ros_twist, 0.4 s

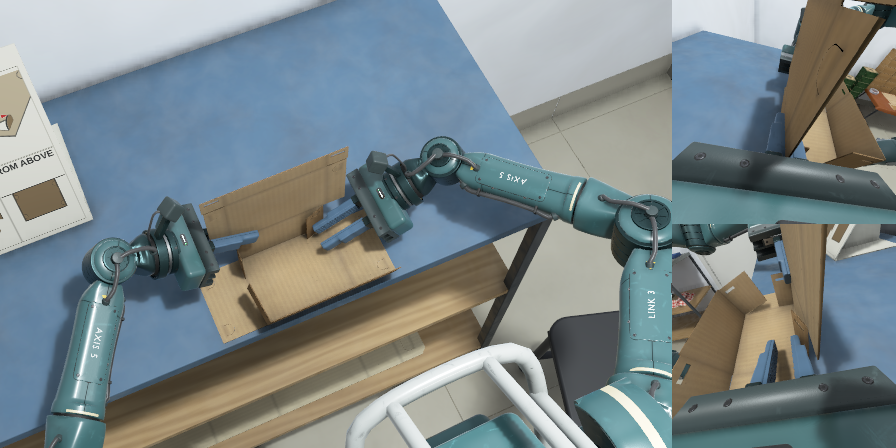R 534 -51 33, -1 91 -42, 100 2 2, 20. L 561 61 76, 2 -93 -38, -100 -2 -2, 1. Base. Camera 2 177 1262, 40 -18 -90, -40 -92 1

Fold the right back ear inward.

right_twist: {linear: {x: 0.008, y: 0.005, z: 0.000}, angular: {x: 0.00, y: 0.00, z: 0.00}}
right_gripper: {position: 0.020}
left_twist: {linear: {x: 0.000, y: 0.000, z: 0.000}, angular: {x: 0.00, y: 0.00, z: 0.00}}
left_gripper: {position: 0.000}
cmd_vel: {linear: {x: 0.000, y: 0.000}, angular: {z: 0.000}}
